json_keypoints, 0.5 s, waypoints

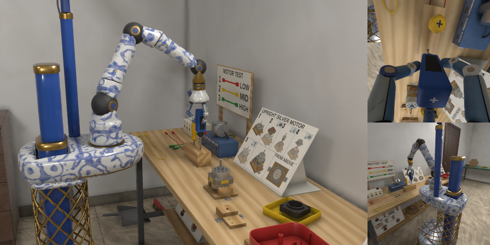R 504 0 215, 4 0 -100, 92 -40 4, 41, tips 0 -24 145, 30 17 146, -23 15 144. Base. Camera -202 -1609 656, 35 90 -25, 93 -36 0
{"arm": {"points": [499.0, 0.3, 334.7, 475.7, 12.3, 213.6, 532.1, -12.1, 215.9], "thumb": [0.0, -24.3, 145.3], "index": [30.0, 16.5, 146.3], "middle": [-23.4, 14.7, 144.5]}, "base": [0.0, 0.0, 0.000]}

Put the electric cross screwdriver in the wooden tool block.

{"arm": {"points": [498.3, 0.0, 292.6, 482.5, 9.9, 171.8, 525.3, -9.7, 173.8], "thumb": [1.0, -13.3, 141.2], "index": [-1.0, 3.5, 131.3], "middle": [-0.4, 11.5, 134.5]}, "base": [0.0, 0.6, 0.000]}
